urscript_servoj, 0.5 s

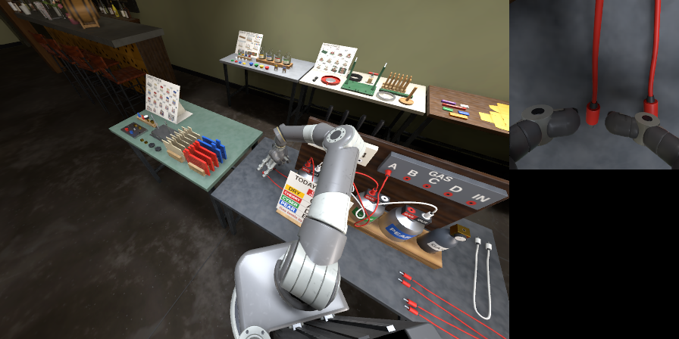R joints 40 70 47 78 -73 64 -107, 703 -141 818, 3 1 -100, -33 95 0, 23, tips 0 -25 157, 30 120 161, 0 20 158, -30 122 160. Torso joints 805. Base. Camera 16 142 1669, 62 -12 -77, -19 -98 0
servoj([0.7065, 1.2280, 0.8194, 1.3559, -1.2825, 1.1118, -1.8744])
rq_move(217)
set_thumb([0.000, -0.025, 0.157])
set_index([0.030, 0.120, 0.161])
set_middle([0.000, 0.020, 0.158])
set_ring([-0.030, 0.122, 0.160])
set_torso([0.805])
set_base([0.000, 0.000, 0.0000])

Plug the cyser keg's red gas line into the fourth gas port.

servoj([0.6866, 1.2555, 0.8083, 1.3192, -1.2797, 1.1144, -1.8735])
rq_move(208)
set_thumb([0.000, -0.027, 0.158])
set_index([0.030, 0.125, 0.156])
set_middle([0.000, 0.025, 0.159])
set_ring([-0.030, 0.125, 0.157])
set_base([0.000, 0.000, 0.0002])
